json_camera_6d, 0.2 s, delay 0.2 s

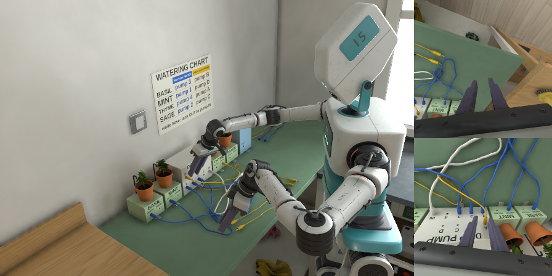R -60 156 1564, -37 76 53, -67 18 -72, 29. L 56 301 1195, -41 78 48, -19 44 -88, 31. Base. Camera 955, -6 -90 -44
{"right": {"position": [-0.060, 0.156, 1.564], "rotation": [0.640, 0.626, -0.444, -0.671, 0.175, -0.720], "gripper": 0.029}, "left": {"position": [0.056, 0.301, 1.195], "rotation": [0.891, 0.452, 0.030, -0.193, 0.438, -0.878], "gripper": 0.031}, "base": [0.000, 0.000, 0.000]}

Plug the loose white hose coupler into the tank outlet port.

{"right": {"position": [0.011, 0.134, 1.596], "rotation": [0.350, 0.721, -0.599, -0.907, 0.100, -0.410], "gripper": 0.032}, "left": {"position": [0.056, 0.301, 1.195], "rotation": [0.891, 0.452, 0.030, -0.193, 0.437, -0.878], "gripper": 0.031}, "base": [0.000, 0.000, 0.000]}
